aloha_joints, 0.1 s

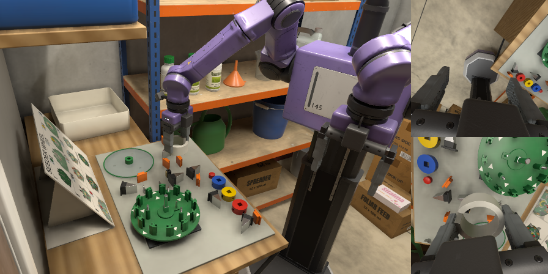R joints 142 -17 -33 117 -148 53 19, 426 -376 224, 0 -1 -100, 100 4 0, 70. L joints 156 -2 18 83 20 -87 44, 525 124 422, 0 0 -100, 0 -100 0, 94. Torso joints 828. Base. Camera 1067 184 770, -70 -49 -52, -61 79 7
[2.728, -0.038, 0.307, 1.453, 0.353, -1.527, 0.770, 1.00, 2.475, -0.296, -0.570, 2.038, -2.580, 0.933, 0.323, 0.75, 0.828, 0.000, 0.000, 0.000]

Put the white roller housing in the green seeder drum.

[2.726, -0.038, 0.307, 1.451, 0.353, -1.527, 0.770, 1.00, 2.366, -0.320, -0.509, 1.784, -2.647, 1.028, 0.497, 0.64, 0.829, 0.000, 0.000, 0.000]
